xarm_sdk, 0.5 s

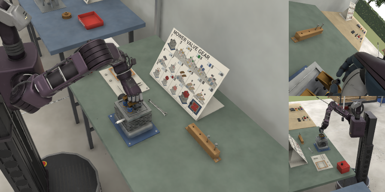R 477 -112 188, 1 0 -100, 39 -92 1, 8, tips 14 25 91, 15 55 91, 6 36 61, -9 34 54, -18 33 49. Base. Camera 269 -965 1080, 20 68 -70, 96 -27 1
arm.set_servo_cartesian([476.6, -112.1, 187.6, 179.7, -0.5, 23.2])
arm.set_gripper_position(89)
arm.move_thumb(14.5, 24.5, 90.8)
arm.move_index(14.7, 54.9, 91.1)
arm.move_middle(5.5, 36.2, 61.2)
arm.move_ring(-8.6, 33.7, 53.9)
arm.move_little(-17.9, 32.8, 48.6)
base.move(0.0, 0.0, 0.0)

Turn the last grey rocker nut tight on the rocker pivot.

arm.set_servo_cartesian([476.9, -111.3, 187.8, 179.7, -0.4, 88.0])
arm.set_gripper_position(90)
arm.move_thumb(14.6, 24.7, 90.9)
arm.move_middle(5.5, 36.3, 61.7)
arm.move_ring(-8.7, 33.7, 55.0)
arm.move_little(-17.9, 32.8, 49.6)
base.move(0.0, 0.1, 0.0)
